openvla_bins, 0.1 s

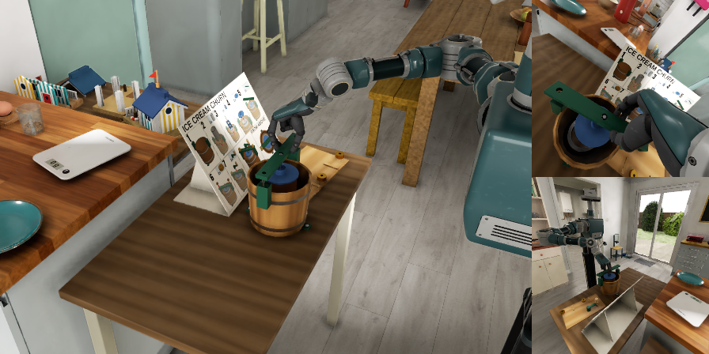R 49 -80 1313, -5 88 48, -91 -24 33, 26, tips 16 24 124, 24 65 125, 7 65 125, -10 43 56, -22 41 51. Base. Camera 890, 2 -83 -56

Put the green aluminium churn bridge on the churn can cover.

128 130 129 128 128 128 30 128 128 128 128 128 128 128 128 128 128 128 128 128 128 128 128 128 128
